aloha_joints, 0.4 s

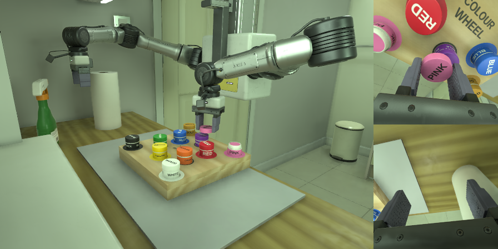R joints 111 29 -114 70 112 -85 36, 642 -224 238, 0 0 -100, 1 -100 0, 94. L joints 111 57 -119 136 90 -74 102, 366 237 122, 1 0 -100, 44 -90 1, 45. Torso joints 327. Base. Camera 878 828 366, -56 -78 -29, -81 58 1
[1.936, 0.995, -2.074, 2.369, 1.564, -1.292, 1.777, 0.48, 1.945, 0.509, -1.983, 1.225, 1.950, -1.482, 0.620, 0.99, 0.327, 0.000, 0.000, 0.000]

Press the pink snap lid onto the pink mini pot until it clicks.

[1.968, 1.312, -2.116, 2.425, 1.508, -1.389, 1.362, 0.39, 1.945, 0.508, -1.984, 1.224, 1.950, -1.483, 0.619, 0.99, 0.327, 0.000, 0.000, 0.000]
